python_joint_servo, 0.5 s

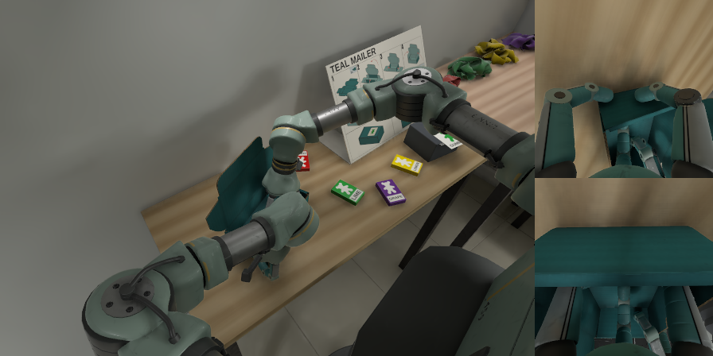R joints 89 26 -106 84 -98 75 50, 538 -87 4, -6 25 -97, -95 28 13, 4, tips 0 -10 133, 11 1 132, -9 5 133. L joints 89 16 -106 113 -150 101 113, 484 39 18, 38 8 -92, 66 67 33, 34, tips 0 25 133, 22 -12 133, -21 -13 133. Torso joints 362. Base. Camera 200 252 675, 49 -46 -74, -71 -70 -4
right.servo_j([1.557, 0.461, -1.854, 1.462, -1.713, 1.304, 0.864])
right.gripper.move(0.004)
right.move_thumb(0.000, -0.010, 0.133)
right.move_index(0.011, 0.001, 0.132)
right.move_middle(-0.009, 0.005, 0.133)
left.servo_j([1.551, 0.280, -1.850, 1.964, -2.620, 1.765, 1.978])
left.gripper.move(0.034)
left.move_thumb(0.000, 0.025, 0.133)
left.move_index(0.022, -0.012, 0.133)
left.move_middle(-0.021, -0.013, 0.133)
torso.move(0.362)
base.move(0.000, 0.000, 0.000)

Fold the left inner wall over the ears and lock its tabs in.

right.servo_j([1.561, 0.461, -1.851, 1.467, -1.712, 1.307, 0.865])
right.gripper.move(0.011)
right.move_index(0.020, 0.002, 0.138)
right.move_middle(-0.009, 0.005, 0.132)
left.servo_j([1.556, 0.265, -1.874, 1.989, -2.673, 1.786, 2.018])
left.gripper.move(0.019)
left.move_thumb(0.000, 0.025, 0.132)
left.move_index(0.022, -0.013, 0.133)
left.move_middle(-0.015, -0.009, 0.128)
